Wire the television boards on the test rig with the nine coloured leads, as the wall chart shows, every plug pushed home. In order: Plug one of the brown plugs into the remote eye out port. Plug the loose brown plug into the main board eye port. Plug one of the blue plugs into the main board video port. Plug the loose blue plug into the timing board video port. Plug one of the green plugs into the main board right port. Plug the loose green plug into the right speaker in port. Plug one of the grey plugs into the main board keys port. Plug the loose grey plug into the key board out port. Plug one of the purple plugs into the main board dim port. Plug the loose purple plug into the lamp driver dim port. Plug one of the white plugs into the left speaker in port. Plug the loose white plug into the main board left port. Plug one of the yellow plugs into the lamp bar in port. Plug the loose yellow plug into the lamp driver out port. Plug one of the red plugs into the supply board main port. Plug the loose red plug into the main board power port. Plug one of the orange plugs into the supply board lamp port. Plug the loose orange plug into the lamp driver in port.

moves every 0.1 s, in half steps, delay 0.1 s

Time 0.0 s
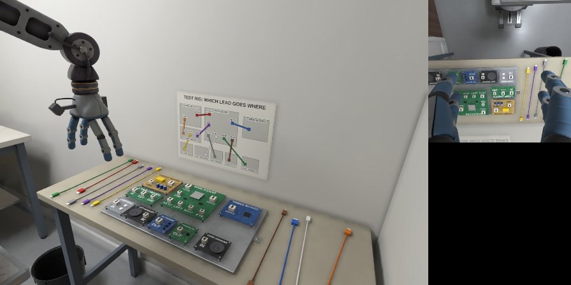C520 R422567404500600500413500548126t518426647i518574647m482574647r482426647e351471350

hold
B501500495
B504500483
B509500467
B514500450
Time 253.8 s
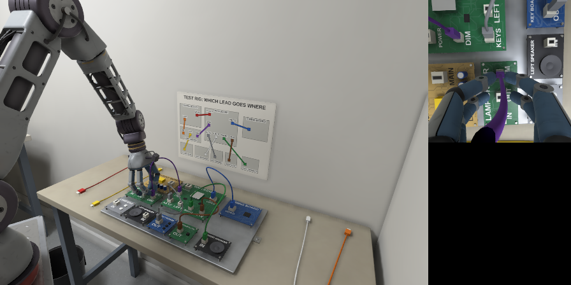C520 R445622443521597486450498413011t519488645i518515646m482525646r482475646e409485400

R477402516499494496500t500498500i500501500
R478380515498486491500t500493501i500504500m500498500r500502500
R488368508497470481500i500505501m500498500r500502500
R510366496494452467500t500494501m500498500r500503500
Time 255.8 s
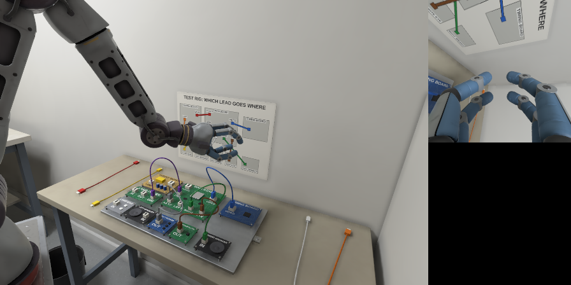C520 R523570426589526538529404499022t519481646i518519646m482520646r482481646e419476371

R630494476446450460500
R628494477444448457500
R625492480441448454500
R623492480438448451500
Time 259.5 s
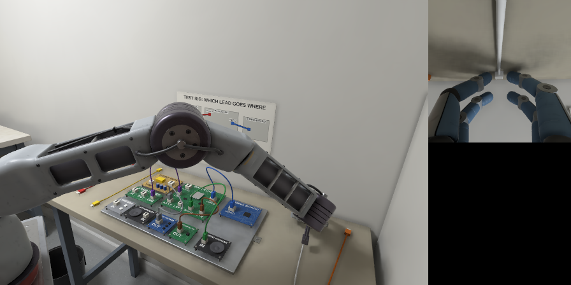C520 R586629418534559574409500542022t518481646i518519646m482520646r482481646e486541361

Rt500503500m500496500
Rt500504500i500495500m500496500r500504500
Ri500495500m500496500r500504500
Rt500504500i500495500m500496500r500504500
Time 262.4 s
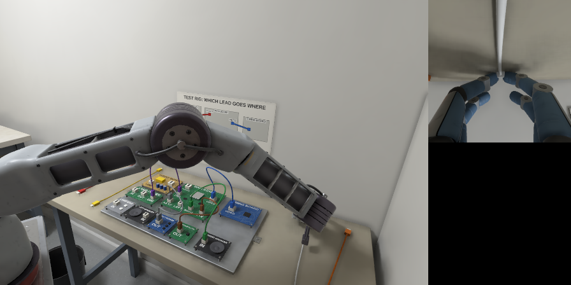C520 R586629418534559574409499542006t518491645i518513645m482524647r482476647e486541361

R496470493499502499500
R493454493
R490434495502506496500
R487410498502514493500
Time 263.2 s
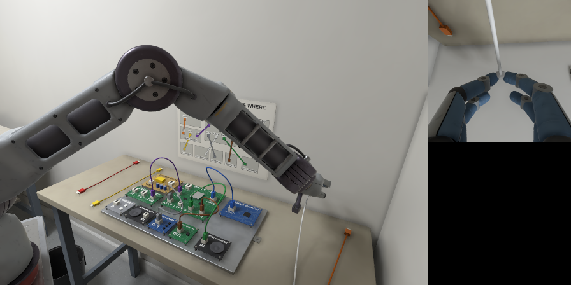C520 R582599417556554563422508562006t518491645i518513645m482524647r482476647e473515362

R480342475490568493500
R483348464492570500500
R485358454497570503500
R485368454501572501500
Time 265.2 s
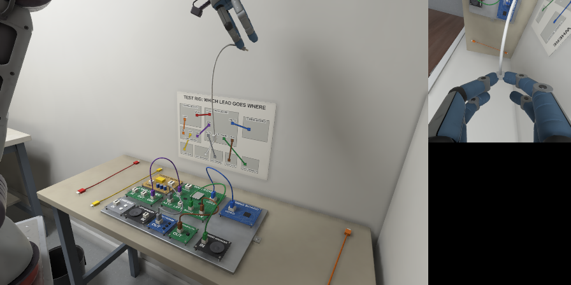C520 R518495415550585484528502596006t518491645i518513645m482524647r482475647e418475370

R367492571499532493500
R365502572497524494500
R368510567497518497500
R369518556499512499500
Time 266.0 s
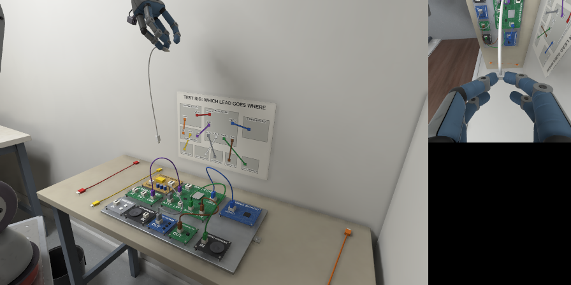C520 R464499436546584471552501585006t518491645i518513645m482524647r482475647e398471372

R378568533514522512500
R378576536516526515500
R382584540514530515500
R386588542509530513500
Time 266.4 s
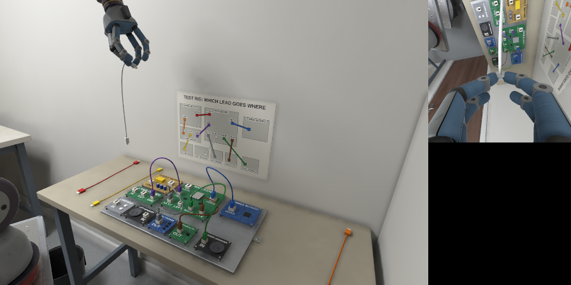C520 R439512443535590473565498576006t518491645i518513645m482524647r482475647e393470369

R399588544502528509500
R411582542499522501500
R432576544496516493500
R450568543495510488500
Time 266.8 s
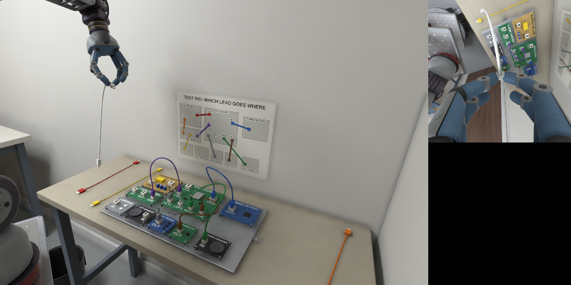C520 R418529451527591468577500564006t518491645i518513645m482524647r482475647e390472375

R470562538493506490500
R483554532490502495500
R490542525492498500500
R491530519494496503500
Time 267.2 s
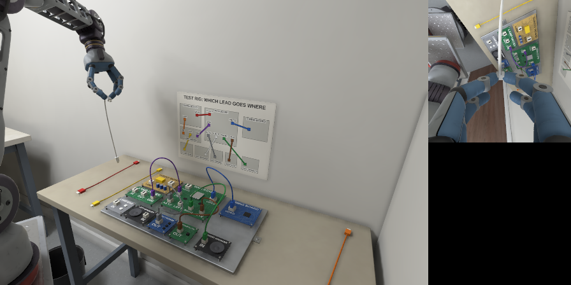C520 R413541458531587462579499561006t518491645i518513645m482524647r482475647e388475386

R493516510
hold
R501500501500500500500
hold
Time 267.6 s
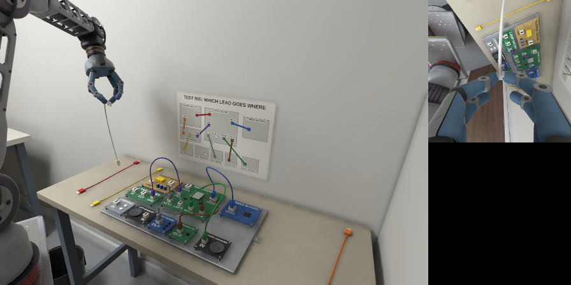C520 R411544460531587461578500562006t518491645i518513645m482524647r482475647e388477390

R500500500
hold
hold
hold
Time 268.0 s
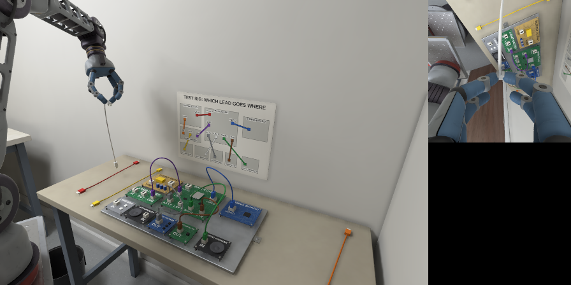C520 R411544460531587461578500562006t518491645i518513645m482524647r482475647e388477390

hold
hold
hold
R503506497497500500500
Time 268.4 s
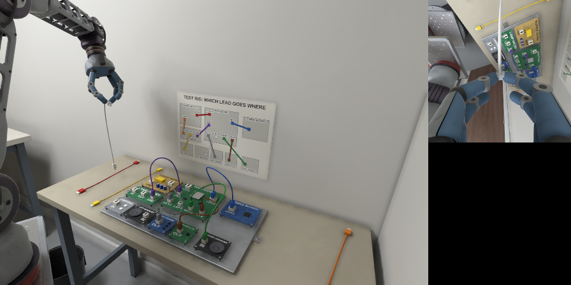C520 R411544460531587461578500562006t518491645i518513645m482524647r482475647e388477390

R506512495494502500500
R512522489492504500500
R516530482493504501500
R524540473497502500500
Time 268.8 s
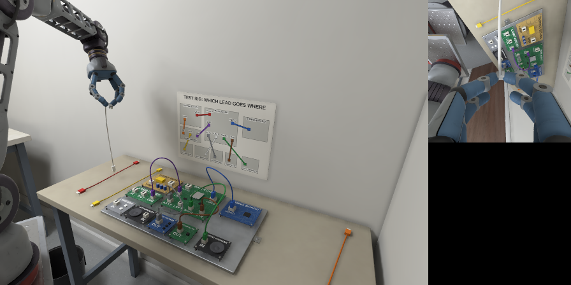C520 R413547458530585457579503561006t518491645i518513645m482524647r482475647e388478391

R530546464503498500500
R537552452508486500500
R543560447511474500500
R549566441508460503500
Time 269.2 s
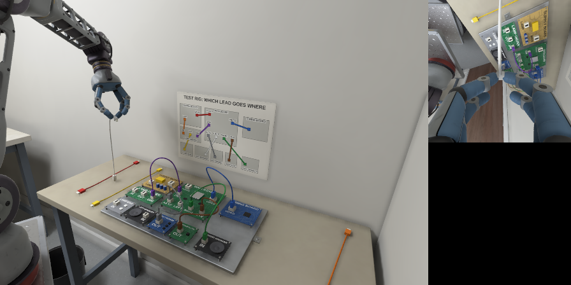C520 R420557451532586461576501565006t518491645i518513645m482524647r482475647e390476386

R555574439504452510500
R558578433508456523500
R561580430513468537500
R561580430518484546500
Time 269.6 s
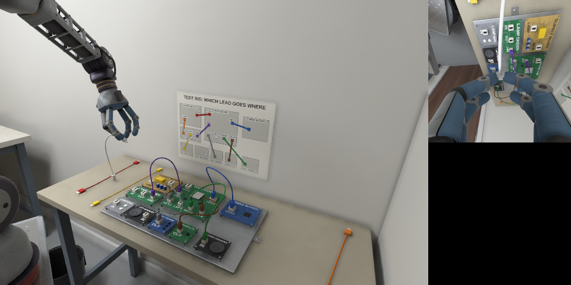C520 R431572439532591475554504584006t518491645i518513645m482524647r482475647e391471373

R558580430524494546500
R551582434529500544500
R545582440531502539500
R539582448530500538500
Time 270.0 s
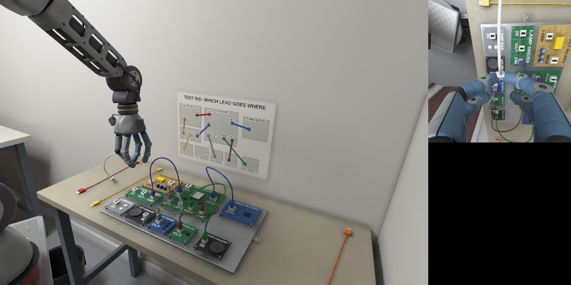C520 R442589425503600492548505587006t518491645i518513645m482524647r482475647e397470366

R534580455530498538500
R530578459527498541500
R527574464527498544500
R522566471528500539500
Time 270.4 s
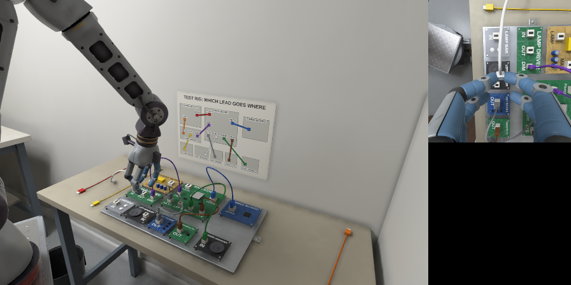C520 R448605417475596511547502588006t518491645i518513645m482524647r482475647e411473368

R518558478528502534500
R512548484523504525500
R510540488519504518500
R506528489509504510500
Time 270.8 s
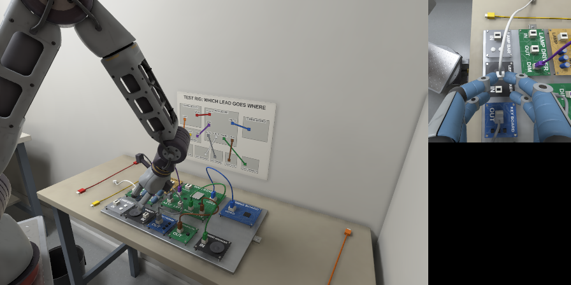C520 R451616413456585528549497587006t518491645i518513645m482524647r482475647e432481371

R505522493503502506500
R502512496
R503508497499500501500
hold
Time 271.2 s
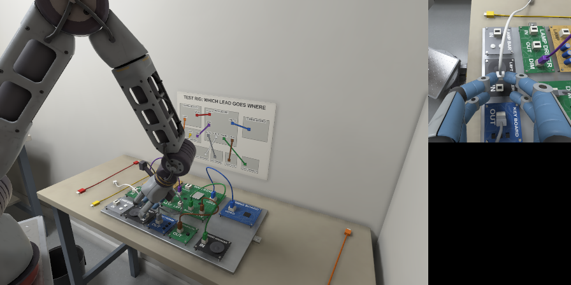C520 R452620411453583531550496586006t518491645i518513645m482524647r482475647e439485371

R500502500
hold
hold
hold
R503502497
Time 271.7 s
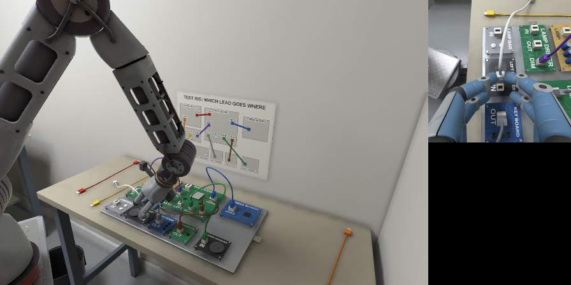C520 R452620411453583530550497586006t518491645i518513645m482524647r482475647e439486372

R509504495499502499500
R510504493497502497500
R510504493499502496500
R509504495499500496500
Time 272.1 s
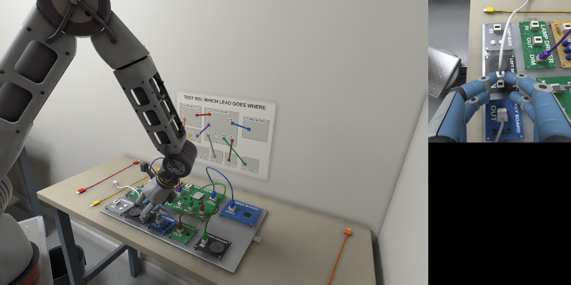C520 R453621410454584530551497586006t518491645i518513645m482524647r482475647e440486371

R509504495497500497500
R506506497
R503508500
R500508500
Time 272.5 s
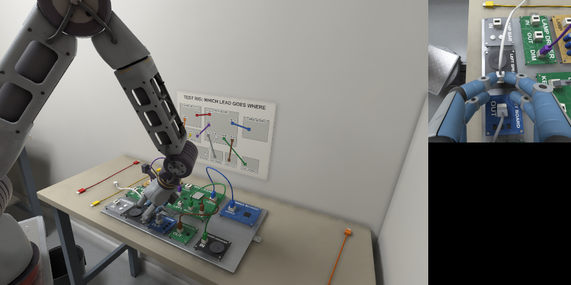C520 R455622409455585529551497586006t518491645i518513645m482524647r482475647e440486371

R500508500
R500508500499500496500
R500508500495500491500
R500506500493500487500
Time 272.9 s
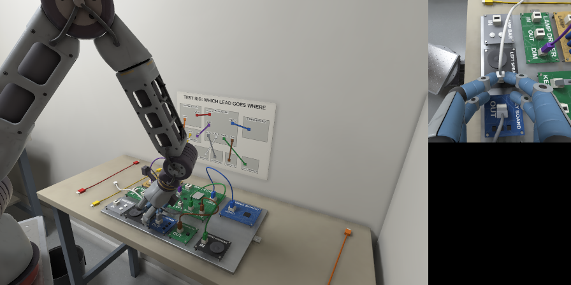C520 R455623410457586529551497586006t518491645i518513645m482524647r482475647e441487372

R501508499492502486500
R501510499492502486500
R501512499491500487500
R501514501491500487500
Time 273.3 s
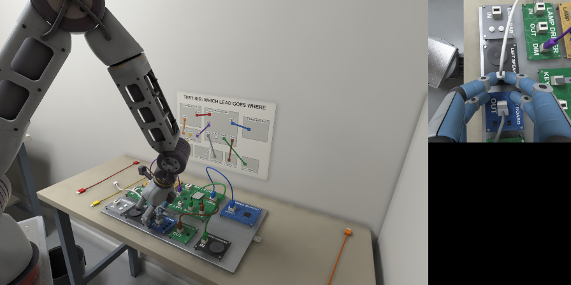C520 R456624409464590525551497586005t518492645i518513645m482524647r482475647e437484372

R500516500491500487500
R500516500493502490500
R500514500
R500516500
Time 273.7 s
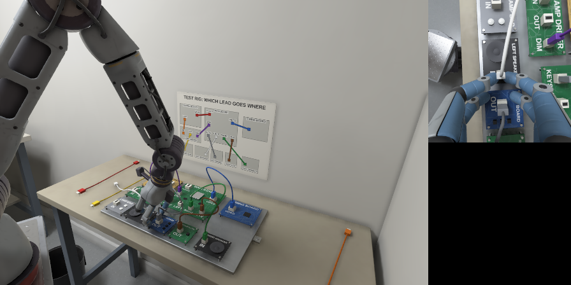C520 R456625409471593521552497586005t518492645i518513645m482524647r482475647e434483373

R500518500
hold
hold
R499508501r500499502
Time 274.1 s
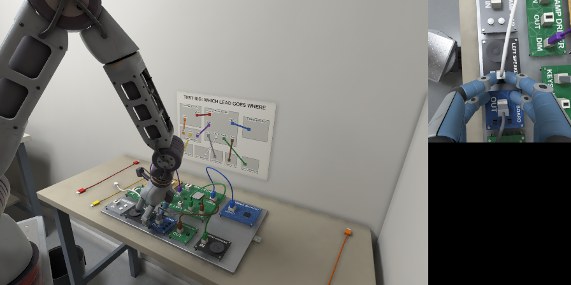C520 R456625409470593521552497586005t518492645i518513645m482524647r482476646e435483373

R499500501
R499500501r500499502
hold
Rr500500499
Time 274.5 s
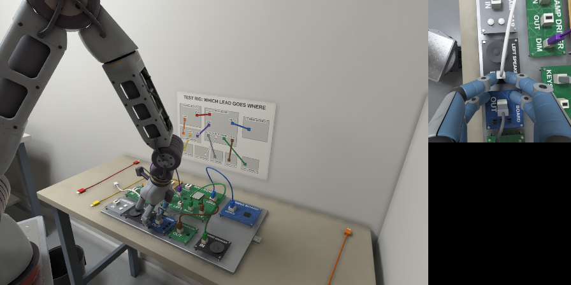C520 R456625409471594520552497586006t518492645i518513645m482524647r482475648e434483373

Rr500500498
Rr500500497
Rt500518490i500471485r500500499
Rt500500501i500499500r500500502
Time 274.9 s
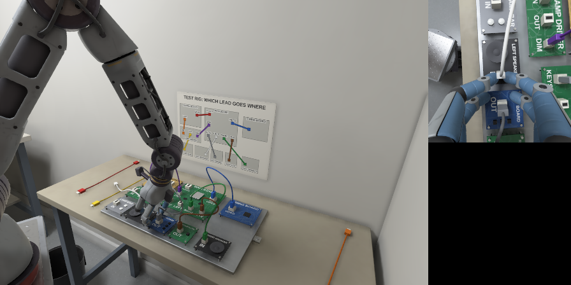C520 R456625409471594520552497586006t518492645i518513645m482524647r482476645e434483373

Rt500499500i500500501r500499502
Rm500501500r500499502
R500502500t500500499i500500499m500502500r500498500
Rt500500499i500500499m500503500r500498500
Rm500501500r500497500
hold
R496492501m500498500r500497501
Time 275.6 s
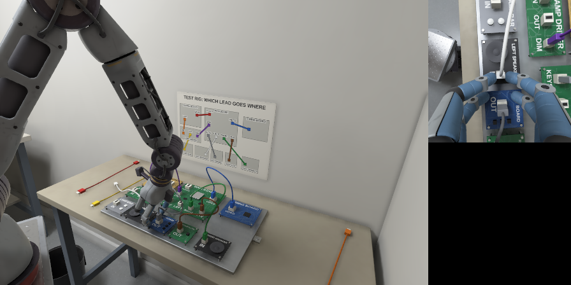C520 R456625409471594520552497586012t518489645i518516646m482527647r482474647e434483373

R487476507m500497500
R475454515499498499500i500499499m500497500r500499500
R468432521497494494500m500497500r500502500
R465406527498484483500t500497501i500501500m500497500r500504500
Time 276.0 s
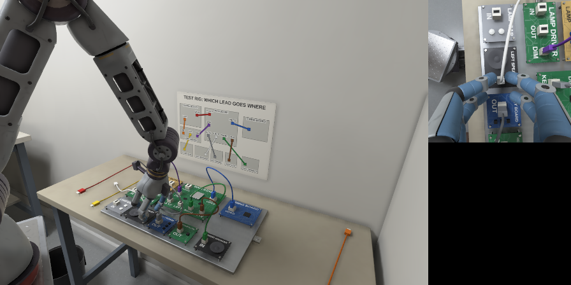C520 R452619411472594519551497586011t518489645i518516645m482524647r482472648e429480372

R465382530501474466500t500493501i500503501m500497500r500505499
R466370534503460451500m500497500r500505499
R470374533507448437500t500495501i500503501r500505499
R473398539507438431500r500504500
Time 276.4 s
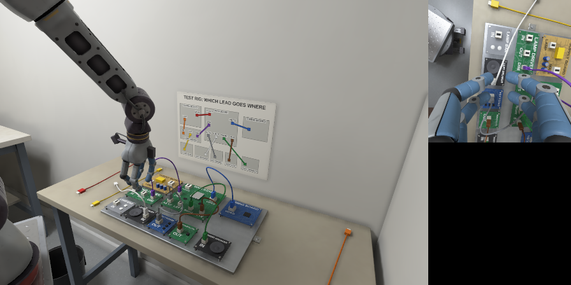C520 R446595417494598517530486594019t518483646i518518646m482521647r482477647e403470361

R469430543506432432500t500498501m500499500r500503500
R464464552503426438500
R459488556499422443500
R455508563502418452500
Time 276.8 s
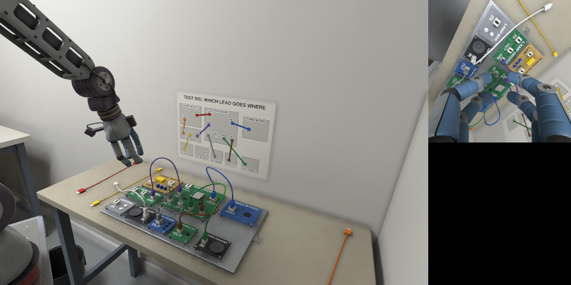C520 R440582426528592526474481595022t518481647i518519646m482520647r482480647e385467344

R449524569503412462500
R446532574503406470500
R446532583504404475500
R447532581505408476500
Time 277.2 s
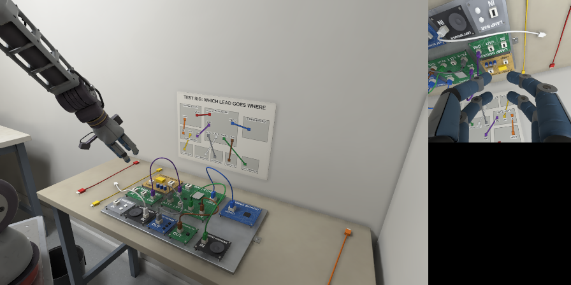C520 R430586441529584547421493561022t518481647i518519646m482519647r482480647e387467347

R450532573508416476500
R452536566509422478500
R449548560512420481500
R445562556509418486500
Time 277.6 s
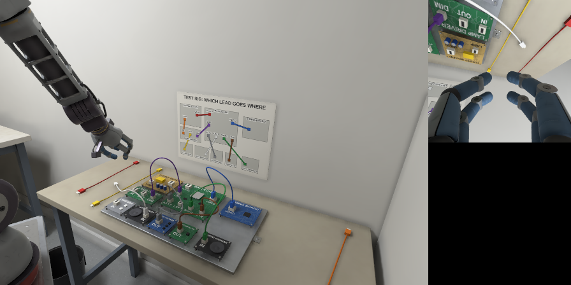C520 R418593456510578562401507508022t518481647i518519646m482519647r482480647e391469360

R451570553506424497500
R463570551500436508500
R474572543494448514500
R482570533492458512500
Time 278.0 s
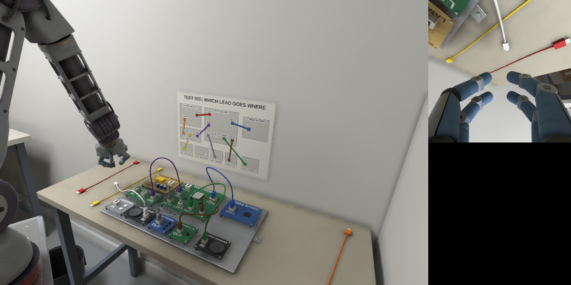C520 R407606467479576562409507459023t518481647i518519646m482519647r482480647e401475382

R488558525493470510500
R494542517494482505500
R497522508497490503500
hold
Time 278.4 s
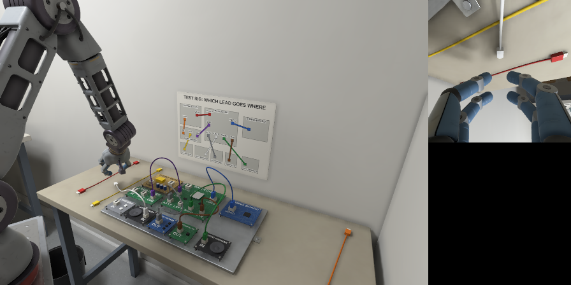C520 R405617471463577552418500443023t518481647i518519646m482519647r482480647e409484397

hold
hold
R500512497504502504500
R503524494508504506500
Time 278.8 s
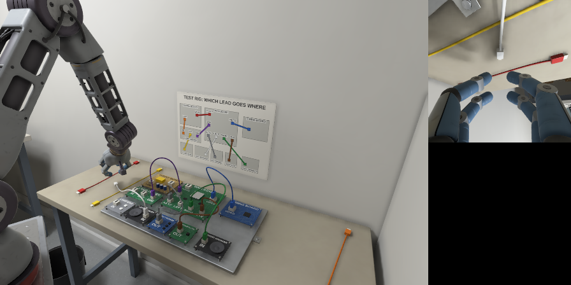C520 R404617471463577552419500442023t518481647i518519646m482519647r482480647e410485399

R503534492511506509500
R503536492512506508500
R503540494510506507500
R502538496507504505500
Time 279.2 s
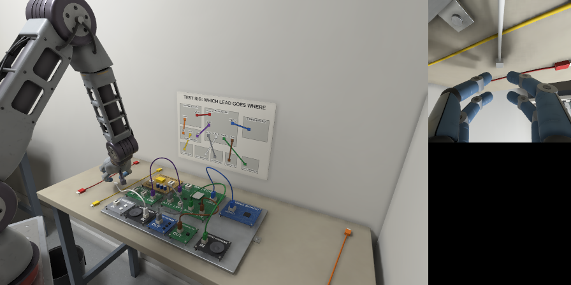C520 R405624470460570559417499445023t518481647i518519646m482519647r482480647e414489404

R500528497
R501518499
R500508500
hold
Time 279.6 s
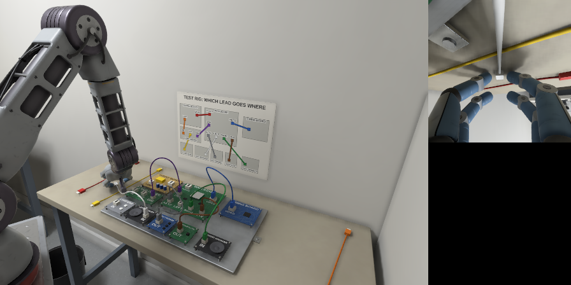C520 R405629469460569561416499446023t518481647i518519646m482519647r482480647e418494408

hold
hold
R500502500
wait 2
Rt501502500i500499500m500498500r500502500
R500502500t501505500i500495500m500495500r500505500
R500504500r500505500
Rt500505500m500495500r500506500
